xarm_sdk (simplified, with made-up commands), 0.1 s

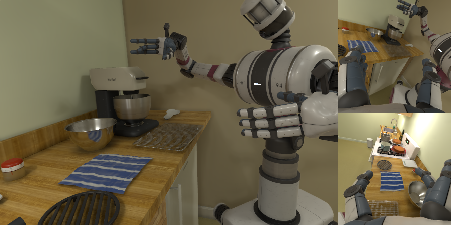R 504 -238 396, 79 55 -26, 61 -74 29, 98, tips 0 -60 145, 23 103 129, 0 55 147, -23 103 129. L 428 241 241, 14 -99 -7, -95 -16 26, 126, tips 0 76 145, 23 -74 147, 0 -74 147, -23 -74 147. Camera 816 556 347, -41 -88 -22, -90 43 -5
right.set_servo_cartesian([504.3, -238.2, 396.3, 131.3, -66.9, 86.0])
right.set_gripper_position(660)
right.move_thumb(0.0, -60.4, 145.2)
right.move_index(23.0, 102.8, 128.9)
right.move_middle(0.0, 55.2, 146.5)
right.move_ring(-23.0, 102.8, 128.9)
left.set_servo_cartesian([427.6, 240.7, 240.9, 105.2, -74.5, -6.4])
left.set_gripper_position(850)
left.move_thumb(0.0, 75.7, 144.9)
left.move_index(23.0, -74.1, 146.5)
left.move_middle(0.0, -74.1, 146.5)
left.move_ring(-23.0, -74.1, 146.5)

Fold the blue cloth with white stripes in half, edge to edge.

right.set_servo_cartesian([518.0, -221.7, 359.7, 147.4, -59.5, 70.6])
right.set_gripper_position(548)
right.move_thumb(0.0, -53.4, 145.2)
right.move_index(23.0, 102.4, 128.7)
right.move_middle(0.0, 43.2, 146.5)
right.move_ring(-23.0, 102.4, 128.7)
left.set_servo_cartesian([427.8, 240.9, 240.7, 105.2, -74.5, -6.4])
